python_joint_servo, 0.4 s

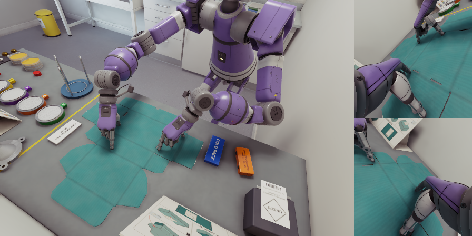R joints 97 15 -65 48 73 -53 -19, 695 -50 815, 0 0 -100, 72 69 0, 72, tips 15 -12 123, 15 106 124, 6 44 74, -10 40 66. L joints 65 35 -41 108 29 -78 34, 554 133 815, 1 0 -100, -98 19 -1, 72, tips 15 12 123, 15 -106 124, 6 -43 74, -10 -40 66. Torso joints 377. Base. Camera 844 378 1378, -53 -42 -74, -68 73 8
right.servo_j([1.700, 0.261, -1.128, 0.835, 1.270, -0.923, -0.336])
right.gripper.move(0.072)
right.move_thumb(0.015, -0.012, 0.123)
right.move_index(0.015, 0.106, 0.124)
right.move_middle(0.006, 0.044, 0.074)
right.move_ring(-0.010, 0.040, 0.066)
left.servo_j([1.130, 0.607, -0.709, 1.891, 0.504, -1.364, 0.597])
left.gripper.move(0.072)
left.move_thumb(0.015, 0.012, 0.123)
left.move_index(0.015, -0.106, 0.124)
left.move_middle(0.006, -0.043, 0.074)
left.move_ring(-0.010, -0.040, 0.066)
torso.move(0.377)
base.move(0.000, 0.000, 0.000)

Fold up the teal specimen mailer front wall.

right.servo_j([1.694, 0.255, -1.126, 0.823, 1.269, -0.914, -0.345])
right.move_index(0.016, 0.106, 0.124)
left.servo_j([1.124, 0.606, -0.711, 1.884, 0.498, -1.353, 0.596])
left.move_index(0.016, -0.106, 0.124)
left.move_ring(-0.010, -0.041, 0.066)
